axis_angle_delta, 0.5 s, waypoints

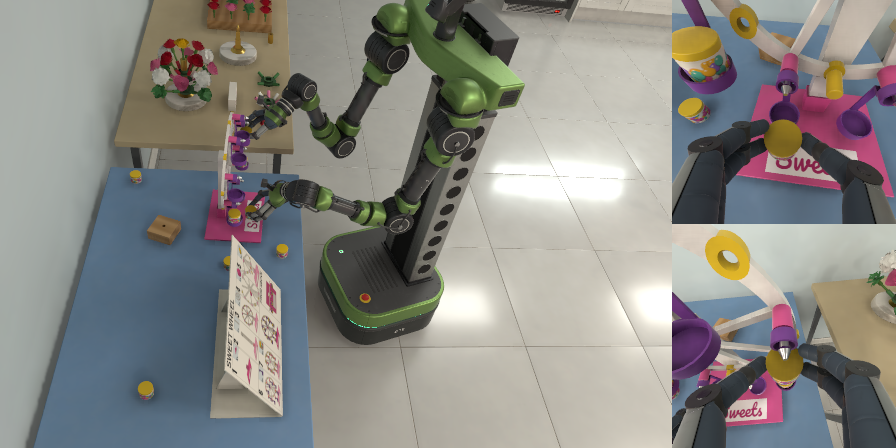R 591 -163 283, 70 -31 -65, -36 -93 5, 32, tips 0 -25 145, 12 24 146, -12 24 146. L 626 21 95, 71 -20 -67, -30 -95 -3, 31, tips 0 24 145, 12 -24 146, -12 -24 146. Base. Camera 1037 1303 1495, -34 -59 -73, -92 38 13

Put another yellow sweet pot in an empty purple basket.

right position: 0.8 -0.2 -1.4; rotation: -0.96 0.29 0.01 0.4; gripper: 1.7; thumb: 0.0 0.9 -0.2; index: 0.0 -0.7 -0.2; middle: 0.0 -0.8 -0.2
left position: 0.0 0.0 0.0; gripper: 1.6; thumb: 0.0 -1.1 -0.3; index: 0.0 0.9 -0.3; middle: 0.0 1.0 -0.3
